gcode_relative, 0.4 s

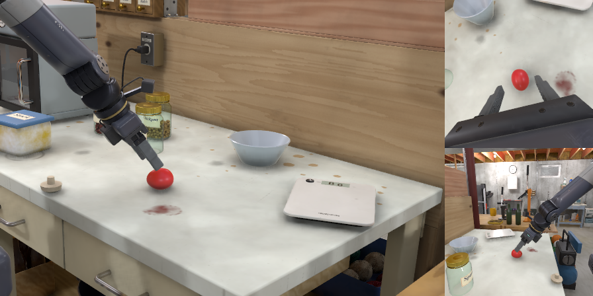R 4 523 72, 11 56 -82, 98 -19 1, 68. Camera 1008 -115 455, -74 61 -29, 63 78 4

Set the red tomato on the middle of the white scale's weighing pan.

G91 G1 X2.2 Y10.4 Z-19.6 A0.0 B0.0 C0.0 S61.1
